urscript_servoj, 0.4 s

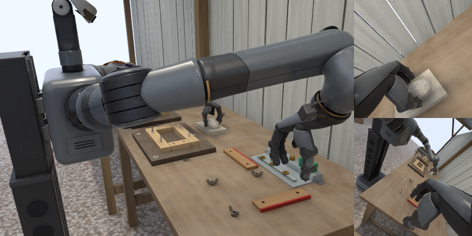R joints 71 107 -67 76 143 -104 -95, 421 -538 239, 0 0 -100, 0 100 0, 54, tips 17 12 124, 27 82 125, 6 82 125, -13 40 66. L joints 54 71 -67 107 46 -56 65, 642 252 42, 0 0 -100, -100 -5 0, 42, tips 15 -14 124, 26 -74 125, 6 -70 124, -13 -42 57. Torso joints 612. Base. Camera 23 -981 542, 32 89 -32, 93 -36 -6
servoj([1.2332, 1.8646, -1.1615, 1.3208, 2.4964, -1.8134, -1.6595]) # right
rq_move(112) # right
set_thumb([0.017, 0.012, 0.124]) # right
set_index([0.027, 0.082, 0.125]) # right
set_middle([0.006, 0.082, 0.125]) # right
set_ring([-0.013, 0.040, 0.066]) # right
servoj([0.9478, 1.2412, -1.1753, 1.8692, 0.8008, -0.9758, 1.1323]) # left
rq_move(144) # left
set_thumb([0.015, -0.014, 0.124]) # left
set_index([0.026, -0.074, 0.125]) # left
set_middle([0.006, -0.070, 0.124]) # left
set_ring([-0.013, -0.042, 0.057]) # left
set_torso([0.612])
set_base([0.000, 0.000, 0.0000])

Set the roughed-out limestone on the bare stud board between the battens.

servoj([1.2321, 1.8705, -1.1622, 1.3243, 2.4993, -1.8131, -1.6625]) # right
set_ring([-0.013, 0.041, 0.066]) # right
servoj([0.9710, 1.2756, -1.1549, 1.9057, 0.8597, -0.9903, 1.0750]) # left
rq_move(183) # left
set_thumb([0.024, -0.069, 0.100]) # left
set_index([0.023, -0.042, 0.114]) # left
set_middle([0.006, -0.041, 0.110]) # left
set_ring([-0.013, -0.041, 0.057]) # left
set_base([0.000, 0.000, 0.0002])
